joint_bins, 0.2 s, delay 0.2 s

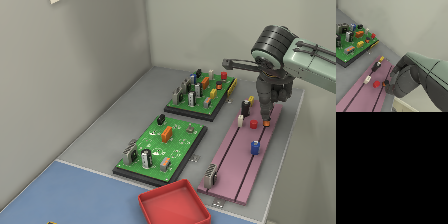R joints 7 -12 114 -36 -94 75, 398 -157 64, 0 0 -100, 6 -100 0, 15, tips 19 32 149, 20 81 150, 8 52 90, -14 49 80. Torso joints 729. Base. Camera 217 639 603, 43 -71 -56, -87 -48 -7

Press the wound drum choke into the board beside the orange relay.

128 128 123 128 132 131 35 128 128 128 128 128 128 128 128 128 128 128 128 128 128 128 128
